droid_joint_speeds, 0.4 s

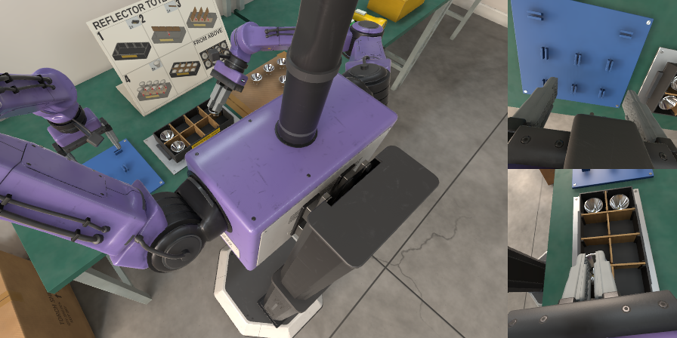R joints 67 60 107 120 -51 -70 151, 408 -66 97, -11 70 -71, 99 15 0, 12. L joints 161 27 7 119 -22 -58 43, 437 280 124, 0 0 -100, 5 -100 0, 94. Torso joints 736. Base. Camera -120 245 726, 38 -35 -86, -64 -76 3

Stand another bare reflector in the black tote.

[0.03, -0.52, -0.16, -0.14, -0.46, 0.17, 0.37, 0.86, 0.00, 0.00, 0.00, 0.00, 0.00, 0.00, 0.00, 0.00, 0.000, 0.000, 0.000, 0.000]
